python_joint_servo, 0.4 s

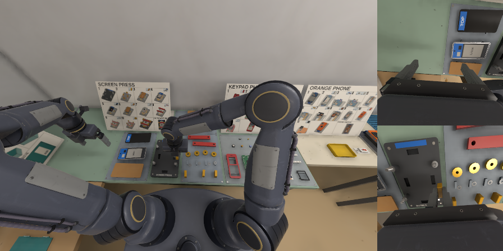R joints -33 43 19 107 -33 53 74, 324 72 70, 0 -1 -100, 0 -100 1, 11. L joints 18 6 -17 103 -17 61 -28, 335 456 142, 0 0 -100, 0 -100 0, 110. Torso joints 481. Base. Camera 48 5 664, 62 2 -79, 3 -100 0
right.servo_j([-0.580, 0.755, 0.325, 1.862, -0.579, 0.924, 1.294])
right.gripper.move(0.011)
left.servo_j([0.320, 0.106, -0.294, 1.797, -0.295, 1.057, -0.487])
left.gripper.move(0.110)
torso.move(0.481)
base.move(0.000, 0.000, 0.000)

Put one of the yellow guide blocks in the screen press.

right.servo_j([-0.598, 0.856, 0.301, 1.787, -0.616, 0.896, 1.302])
right.gripper.move(0.000)
left.servo_j([0.320, 0.104, -0.294, 1.798, -0.294, 1.057, -0.487])
base.move(0.000, 0.000, -0.001)
